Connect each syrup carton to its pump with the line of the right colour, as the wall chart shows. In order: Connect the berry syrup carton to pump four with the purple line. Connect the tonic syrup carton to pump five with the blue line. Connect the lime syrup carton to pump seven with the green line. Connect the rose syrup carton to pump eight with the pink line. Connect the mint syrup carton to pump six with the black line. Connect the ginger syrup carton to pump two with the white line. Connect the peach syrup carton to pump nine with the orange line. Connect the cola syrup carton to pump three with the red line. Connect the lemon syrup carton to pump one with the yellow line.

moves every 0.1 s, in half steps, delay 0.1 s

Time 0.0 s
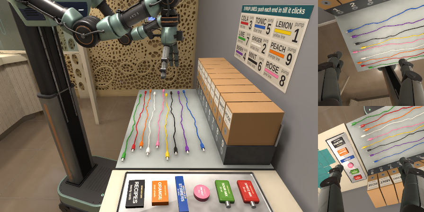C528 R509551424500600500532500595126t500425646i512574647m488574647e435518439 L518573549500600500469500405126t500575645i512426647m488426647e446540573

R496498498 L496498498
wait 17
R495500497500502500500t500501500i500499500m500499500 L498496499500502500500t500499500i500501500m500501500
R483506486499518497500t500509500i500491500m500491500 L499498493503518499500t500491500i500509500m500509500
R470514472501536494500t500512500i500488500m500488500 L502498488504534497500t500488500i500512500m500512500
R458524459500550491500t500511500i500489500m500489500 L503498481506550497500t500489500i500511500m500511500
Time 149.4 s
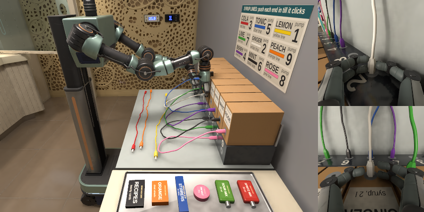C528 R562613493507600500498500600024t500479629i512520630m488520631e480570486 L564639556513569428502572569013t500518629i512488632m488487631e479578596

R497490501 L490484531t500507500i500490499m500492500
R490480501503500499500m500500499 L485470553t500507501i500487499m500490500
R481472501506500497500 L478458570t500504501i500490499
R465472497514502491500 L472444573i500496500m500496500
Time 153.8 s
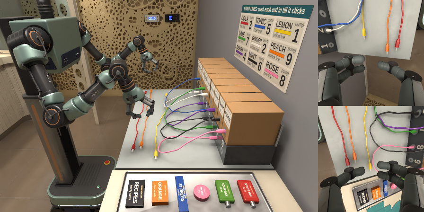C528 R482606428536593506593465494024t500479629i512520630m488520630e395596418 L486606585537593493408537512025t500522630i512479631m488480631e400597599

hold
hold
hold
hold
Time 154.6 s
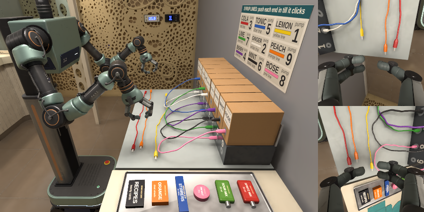C528 R480611428532595502595468495024t500479629i512520630m488520630e394598422 L484611584532595493406532512025t500522630i512479631m488480631e399598597

R483582507482502517500 L488584501501502528500
R481580506482502517500 L487580500499502527500
R484564505485502515500 L487564500500500521500
R490534501 L491534500501500512500
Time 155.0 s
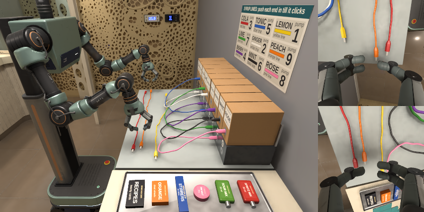C528 R477627429520598491598480497024t500479629i512520630m488520630e392603434 L482627584514599493402514513025t500522630i512479631m488480631e400599591

R494510499496500503500
L498498499
hold
R499498502
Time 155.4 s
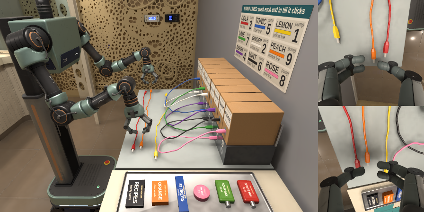C528 R476629429518598489598481497024t500479629i512520630m488520630e392603435 L482629584511599493402512513025t500522630i512479631m488480631e400599591

hold
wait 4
L500498500
hold
R498498499 L500498500
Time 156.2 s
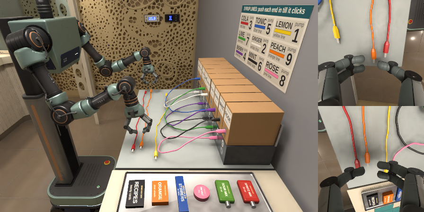C528 R476629429519598489598481497024t500479629i512520630m488520630e392603436 L482629584511599493402512513025t500522630i512479631m488480631e400599591

hold
hold
R501526498500500516500 L501526498512500511500
R503554499501500532500 L500554496523500521500
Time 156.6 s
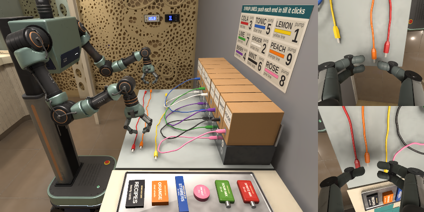C528 R476629429518598489598482497024t500479629i512520630m488520630e392603435 L482630585511599494402512513025t500522630i512479631m488480631e401599591

R505568498501500537500 L502566492526500523500
R501566498502500530500 L501564494524502519500
R496548498500500516500 L498548499514502512500
R494530499t500504500i500496500m500496500 L495530502t500496500i500505500m500505500
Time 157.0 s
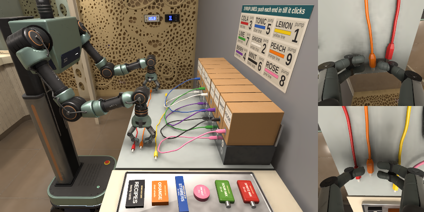C528 R476645428493599490600507497024t500479629i512520630m488520630e402599439 L482645584494599511401492514025t500522630i512479631m488480631e406599577

R496512500t500505500i500495500m500495500 L495512504t500495500
Ri500495500 L495504502i500506500m500505500
Rt500503500i500495500m500495500 Lt500497500i500506500m500505500
Rt500503500i500495500m500495500 Lt500497500i500506500m500505500
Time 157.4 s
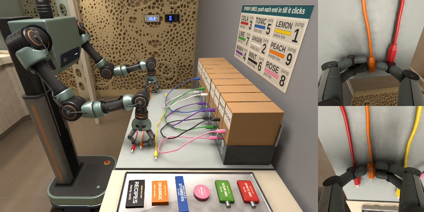C528 R476646428493599490600507497015t500483629i512516630m488516630e401600439 L482646584494599512401493514015t500517630i512485631m488485631e406599577

Rt500503500i500495500m500495500 Lt500497500i500506500m500505500
Rt500498500i500498500m500501500 Lt500501500i500500499m500505500
Rt500502498i500498499m500498499 Lt500500499i500502499m500501499
Rt500504497i500497498m500497498 Lt500497498i500503498m500502498
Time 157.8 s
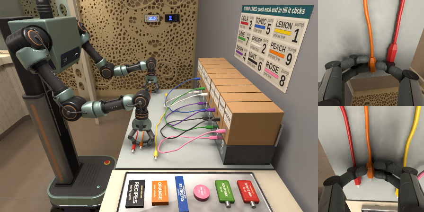C528 R476646428493599490600506497012t500483630i512513631m488513631e401600439 L482646584494599512401493514011t500517630i512488631m488489631e406599577

Rm500496499 Lt500496498i500504498
Rt500503499m500497499
Lm500502499
R498496499t500503499
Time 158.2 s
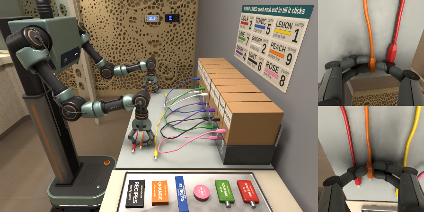C528 R476646428493599490600506497011t500484629i512512630m488512630e401600439 L482646584494599512401493514010t500516629i512488631m488489630e406599577

R498490499 L500492500
R498484499 L498484499
R498476499504500497500 L498474499500500496500
R498470499507500495500 L497470501499498493500
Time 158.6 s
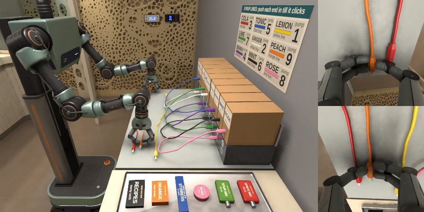C528 R476644428493599490600506497010t500485629i512512630m488512630e401599439 L482645584495599512401493514010t500516629i512488631m488489630e406599577

R496466498510502490500t500504498i500496499m500496499 L497466501499498488500
R496466500512502486500t500505498 L497466501500500487500
R496478500510500490500i500495498m500496498 L496476500
Rt500506497m500495498
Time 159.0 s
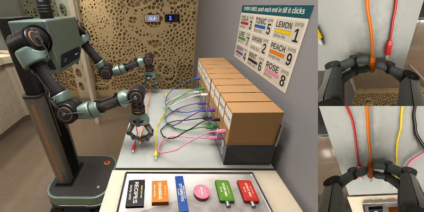C528 R476638428501600497600499497009t500485629i512511631m488512631e399600434 L482638584503599512401501514010t500516629i512489631m488489630e403600578

Rt500507496i500494497m500494497
R500498500
Lt500496498i500504499m500503499
L497498501
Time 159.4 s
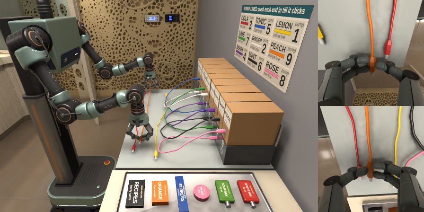C528 R476638428502600498600498497009t500485629i512511631m488511631e398600433 L482638584503599512401501514010t500516629i512489630m488489630e403600578

R504484500497500496500t500509495i500492496m500493496 L504484500498498495500t500494498m500504499
R521460500495500488500t500510495m500492496 L518460501499494486500t500494497i500505498m500505498
R536436501493500478500 L532436499498492478500t500493497i500506497
R545420501490498472500t500510494i500491495m500491496 L542418498498492474500t500493496m500506497
